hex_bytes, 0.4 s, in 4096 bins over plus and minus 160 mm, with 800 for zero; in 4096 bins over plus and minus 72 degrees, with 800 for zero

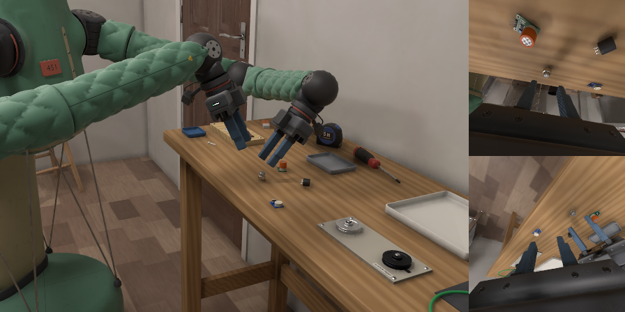R 29 357 1054, 45 89 -7, 22 -3 98, 40. L 94 429 1135, -57 79 -23, 37 0 -93, 40. Camera 1288, 1 35 94, 100 -3 0

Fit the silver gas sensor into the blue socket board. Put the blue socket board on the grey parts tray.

68D77AA3F931960B50A318907CC86C8007BB806A24
